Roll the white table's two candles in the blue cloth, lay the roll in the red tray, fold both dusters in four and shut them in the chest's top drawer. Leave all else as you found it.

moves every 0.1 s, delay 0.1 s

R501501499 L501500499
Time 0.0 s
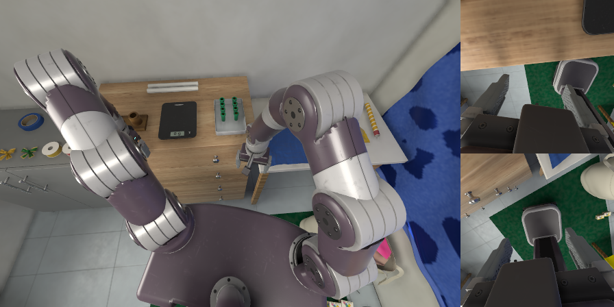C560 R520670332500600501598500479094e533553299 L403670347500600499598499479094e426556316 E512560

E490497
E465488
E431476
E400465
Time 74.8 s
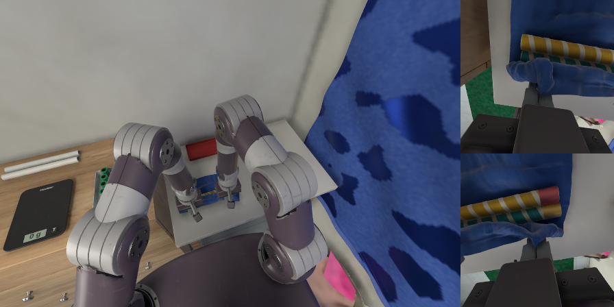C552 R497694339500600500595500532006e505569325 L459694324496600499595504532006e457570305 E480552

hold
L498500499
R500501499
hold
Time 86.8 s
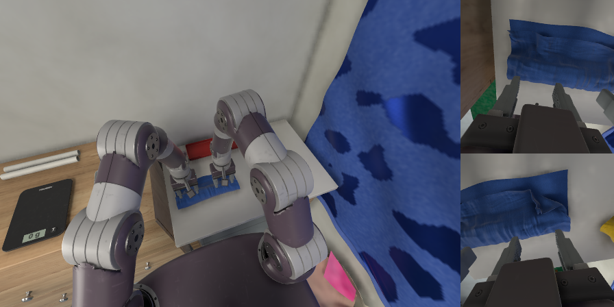C552 R491688355501600497595500532061e504569329 L455688341501600497595500532059e451571308 E480552

R496511506502500501500 L498511508502500501500
R497511505 L499511506502500501500
R498511504 L499511503
R499511503 L499512503
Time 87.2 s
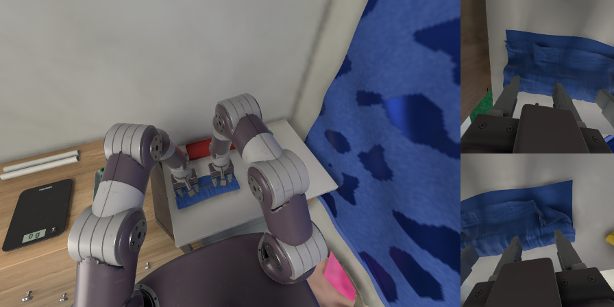C552 R489693359500600500595500532058e503575331 L454694345500600500595500532059e451576311 E480552

R499511502 L499512502
R499512501 L499511501
R500509500 L499509500
R500504499
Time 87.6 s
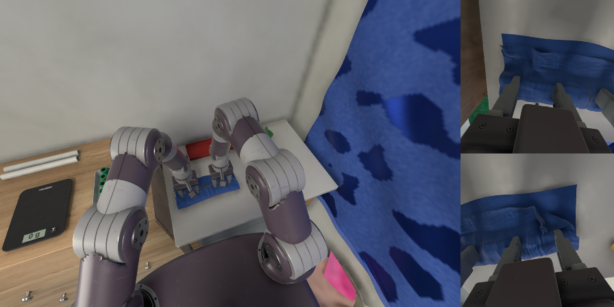C552 R489698360500600499595500532058e502579333 L454698346500600500595500532059e451580313 E480552

hold
L501500499500500500497
R500502499
L500501499
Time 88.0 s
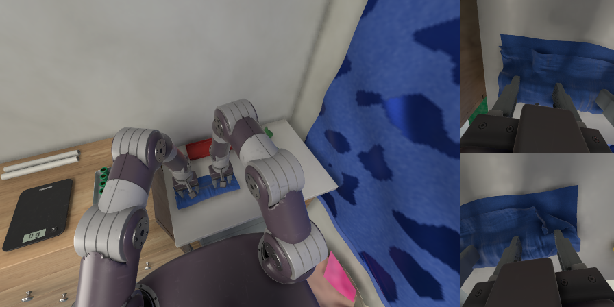C552 R489698360500600500595500532058e502579333 L454699346500600500595500532056e451580313 E480552

hold
hold
hold
R502502495 L502500495
R503502490 L503500491500500500503
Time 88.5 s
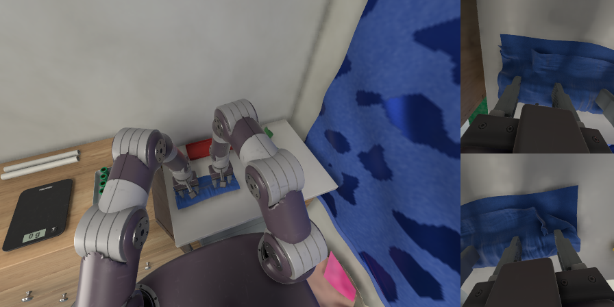C552 R489698360500600500595500532058e502579333 L454699346500600500595500532056e451580313 E480552

R504502487 L504501489
R505502487 L504501488501500500497
R505503487 L504501488
R504502488 L504501489
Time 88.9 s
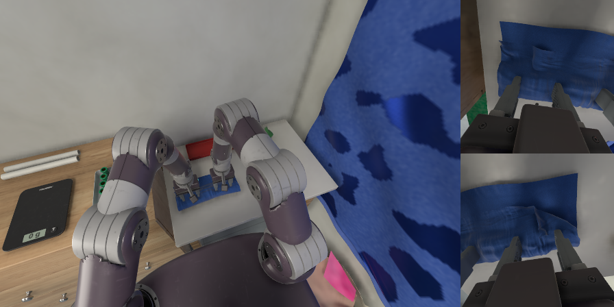C552 R491698355500600500595500532058e502577332 L455699341500600501595500532056e452578312 E480552

R504502488 L504501489
R505502487 L504501488
R505502487 L504501489
R504502488 L503501489500500500503
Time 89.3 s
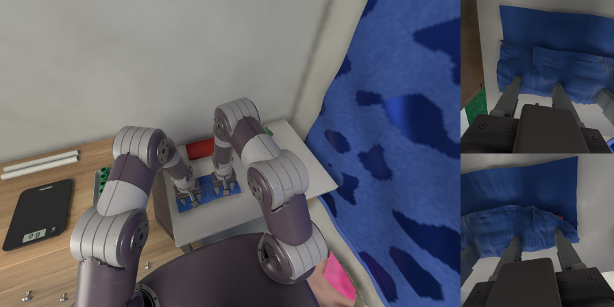C552 R492698351500600500595500532058e503576331 L457699337500600501595500532056e454577311 E480552

R504502488 L503501489
R505502487 L504501488
R504502488 L504501488
R504502489 L504501489500500499497
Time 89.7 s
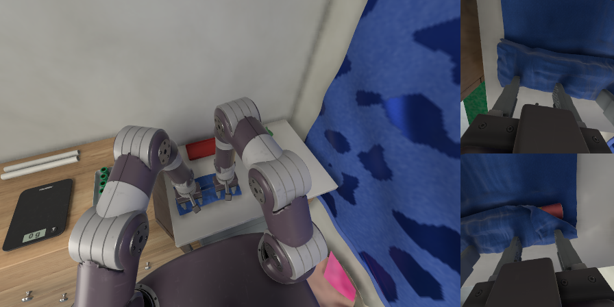C552 R494698346500600500595500532058e503575330 L459699332500600501595500532059e455576310 E480552

R504502488 L504501489
R504502488 L504501489
R503502492 L502501493499500500509
hold
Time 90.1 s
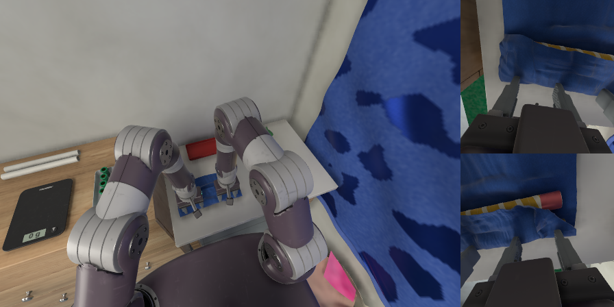C552 R495698342500600500595500532058e503574328 L460699328500600500595499532059e457575309 E480552

hold
hold
hold
hold
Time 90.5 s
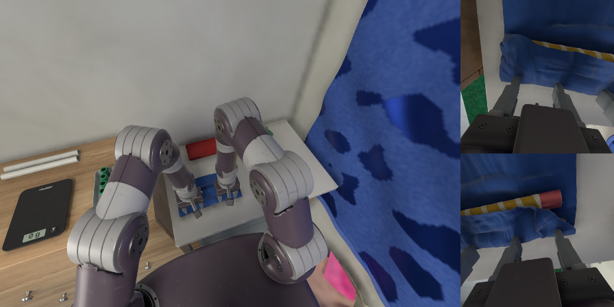C552 R495698342500600500595500532058e503574328 L460699328500600500595500532058e457575308 E480552

R499502502 L499501502
R498502505 L498502506
R497502507 L498502507
R497502507 L497501507
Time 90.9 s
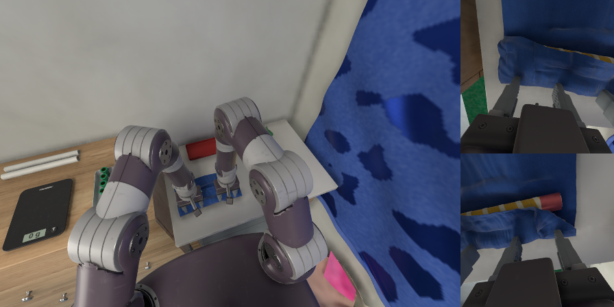C552 R495698344500600500595500532058e503574329 L460699330500600500595500532058e456575309 E480552

R497502507 L497502507
R497502507 L497502507
R497502507 L497501506
R497502507 L497501507501500500500
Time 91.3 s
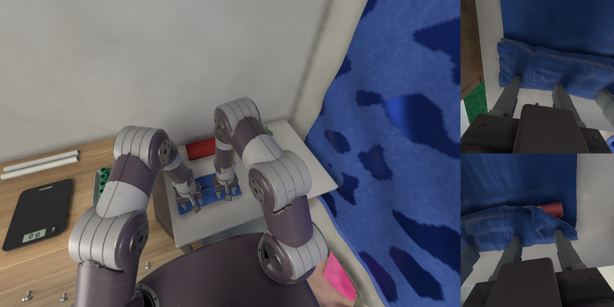C552 R493698347500600500595500532058e503575330 L458699333500600500595500532058e455576310 E480552

R497502508 L497502507
R497502508 L497502507
R497502507 L497502507
R497502506 L498501507
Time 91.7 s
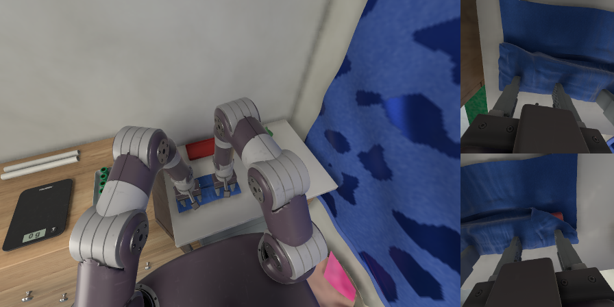C552 R492698350500600500595500532058e503576330 L457699337500600501595500532058e454577310 E480552

hold
R500502501
hold
hold
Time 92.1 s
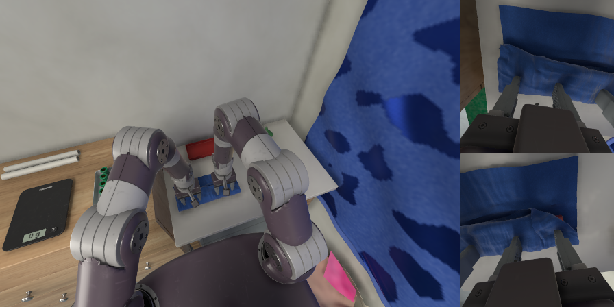C552 R492698352500600500595500532058e503576331 L457699338500600501595500532058e453577311 E480552

hold
R499501503 L498501503
R497501507 L497501507
R497502509 L497501508
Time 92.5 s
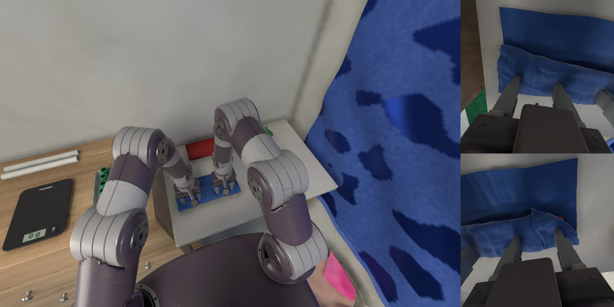C552 R491698353500600500595500532058e503576331 L456699339500600501595500532058e453578311 E480552

R497502508 L497502507
R497502507 L497502507
R497502508 L497501508
R497503507 L497501508
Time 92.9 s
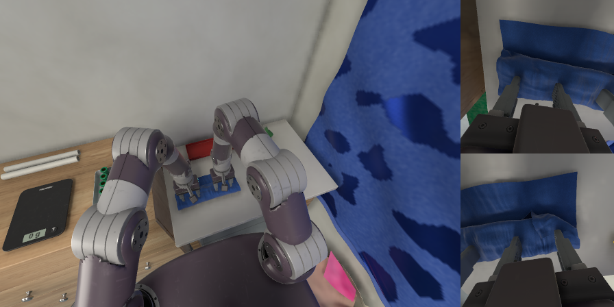C552 R490698357500600500595500532058e502577332 L455699343500600500595500532058e452579312 E480552

R496503507 L497502508
R497502507 L497502507
R497502507 L497501507
R498502505 L498501505
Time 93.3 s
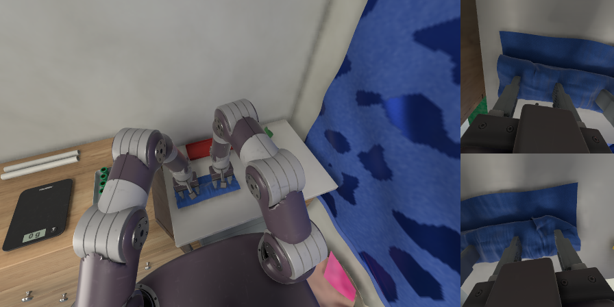C552 R489698360500600500595500532058e502579333 L454699346500600500595500532058e451580313 E480552

hold
hold
hold
R501496499501500500503 L499495498500500500503
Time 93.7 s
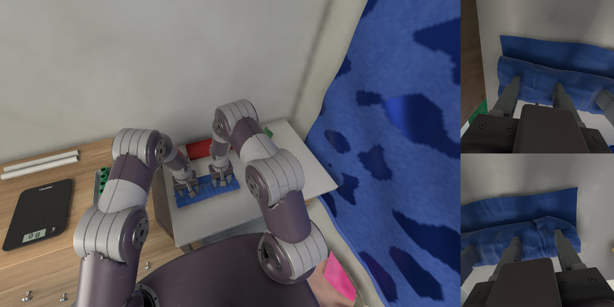C552 R489698361500600500595500532058e502579334 L453699347500600501595500532058e451581313 E480552

R502490500501499500500 L498489498500501500504
R503489500500496500500 L497488498500503500500
R503492500500493500500 L498492498500506500500
R503496500500490500500 L498495498500510500500
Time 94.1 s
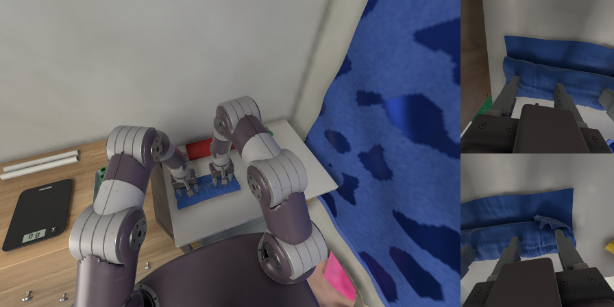C552 R490694361500600500593500537061e504575332 L452694346500600500596500528062e450577311 E480552

R502497500500486500503 L498497498500514500500
R502498498500484500500 L499498497500516500500
R503498498500484500500 L499498497500516500504
R504498497500483500500 L499498496500517500500
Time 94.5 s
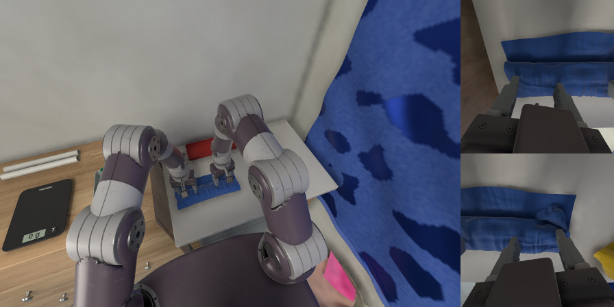C552 R491693361500600500584500554064e504574332 L452693345500600500600500509062e450576310 E480552

R503498497500482500500 L499499496500518500503
R502499497500482500500 L500499495500518500500
R502500497500482500504 L500499495500518500500
R502500497500481500500 L500500496500519501500
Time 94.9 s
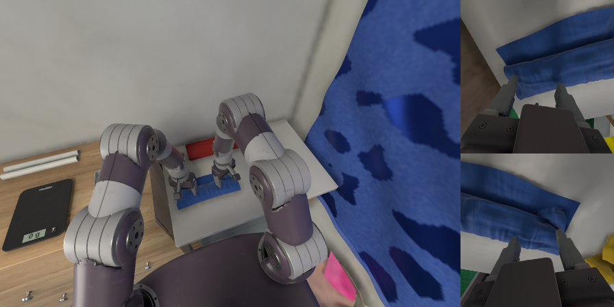C552 R492692360500600500564500577064e505573331 L452692344501600500598499479066e449574310 E480552

R502500497500481500505 L500501497500519501503
R501500497500481500500 L501501497500519500500
R501500497500481500500 L501500497500519500500
R501501497500482500500 L500500497501519500500
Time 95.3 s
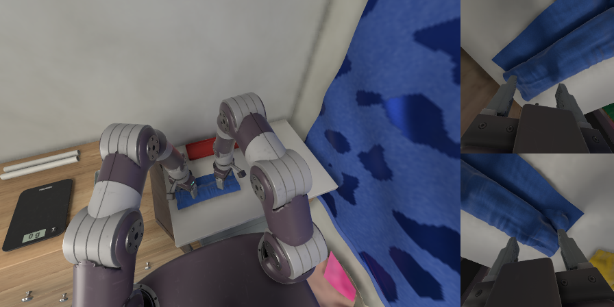C552 R493692359500600500540500592069e506572331 L452692343500600500588500452069e450574309 E480552

R501501497500482500503 L501501497501519500500
R500501497500482500500 L501501497500518500500
R500501497500482500500 L501501497500517500504
R500501497500483500500 L501502497500517500500
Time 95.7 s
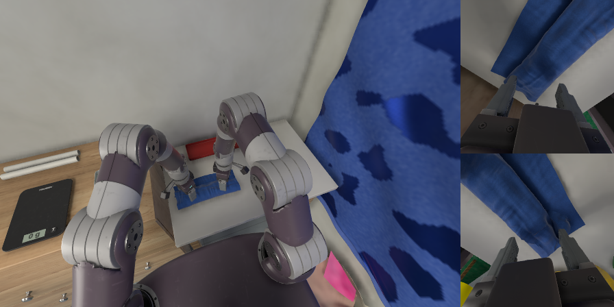C552 R493692358500600500517500599072e506572331 L452692342500600500574500432069e450573309 E480552

R500501497500484500500 L501502497500517500500
R500501498500484500500 L501501498500516500500
R500501498500485500503 L501501498500515500500
R500502497500486500500 L501502498500514501500
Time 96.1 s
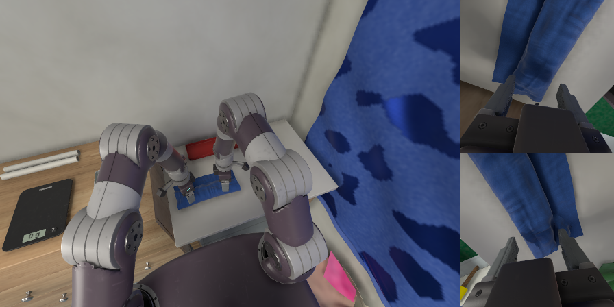C552 R493692357500600500490500599073e505572331 L453692341501600500552500415073e450574309 E480552

R500502497500486500503 L501502498500514501503
R500502497500486500500 L501502498500514500500
R499502497500487500500 L501502498500512500500
L501502499500507500500
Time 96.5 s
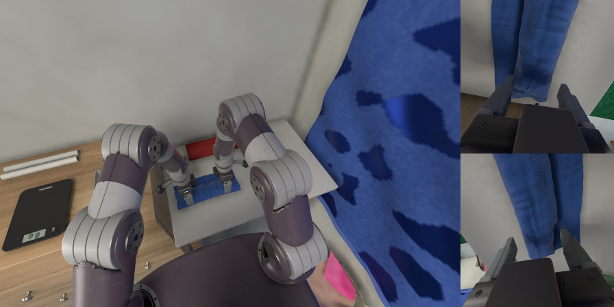C552 R493693356500600500469500595076e505573330 L453693341500600500534500406076e451574309 E480552

R500501499500498500500
L500501499
L500501499501500500500
hold
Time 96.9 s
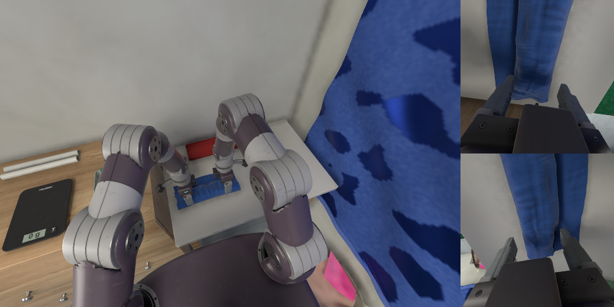C552 R493693356500600500468500595076e505573330 L453693341500600500532500405076e451574309 E480552

hold
R500503498 L500503498
R501506498 L500506497
R501508498 L500508497
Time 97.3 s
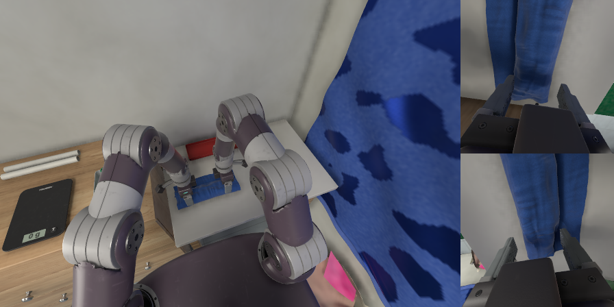C552 R493694356500600500468501595076e505574331 L453694340500600501532501405076e451575309 E480552

R500508498 L501508498
R500508498 L501508498
R500509498 L500509498
R500510498 L500510498
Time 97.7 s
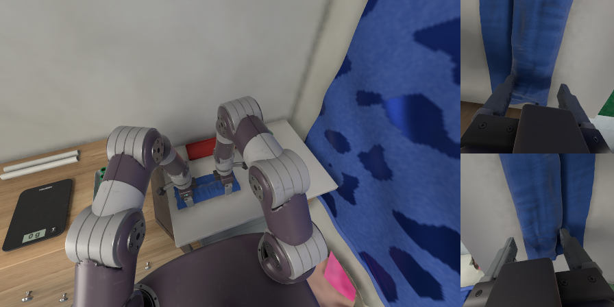C552 R493697356500600500468500595076e504576332 L454697340500600501532501405076e451577310 E480552

R500510499 L500510499
R500509499 L500509499
R500508499 L500508499
R500507499 L500508499
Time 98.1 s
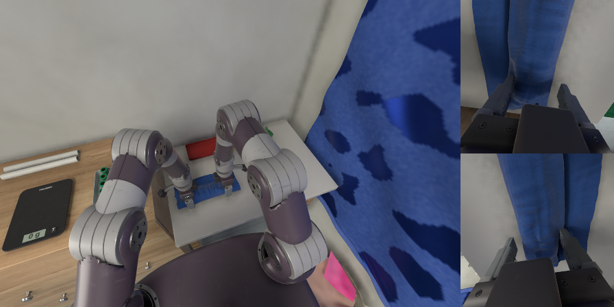C552 R493701356500600500468500595076e504579333 L454702340500600501532501405076e451580312 E480552

R500507499 L500507499
hold
hold
hold
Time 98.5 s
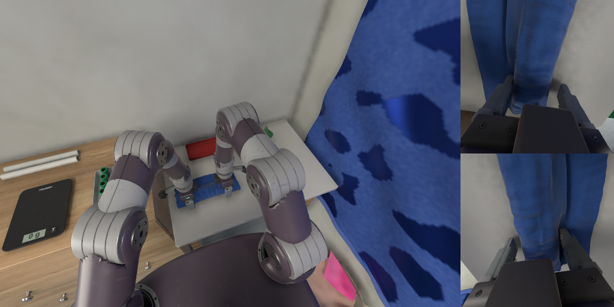C552 R493703356500600500468500595076e503581334 L454703340500600501532501405076e451582312 E480552

R500501500501500500497 L499501500500500500497
R500501501 L499501502
R499500502500500500497 L499501502500500500497
R499500502 L499501502
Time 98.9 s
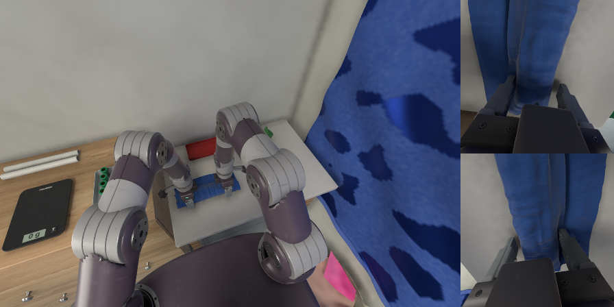C552 R493703356500600500468500595070e503581334 L453703341500600501532501405070e451582313 E480552

R499501502500500500497 L499501501500500500497
R499501501 L499500501
R499500500500500500497 L500500500500500500497
hold
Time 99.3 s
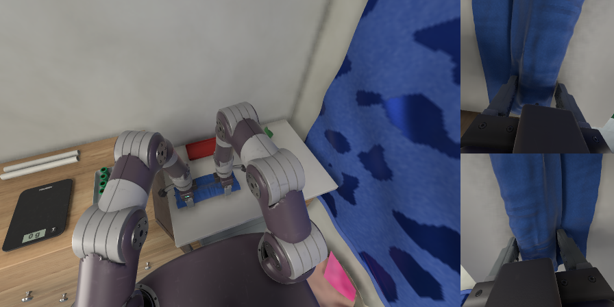C552 R493703357500600500468500595064e503581334 L453703342500600500532500405064e451582313 E480552

R500501499500500500497 L500501499500500500497
hold
R500501499500500500497 L500501499500500500497
hold
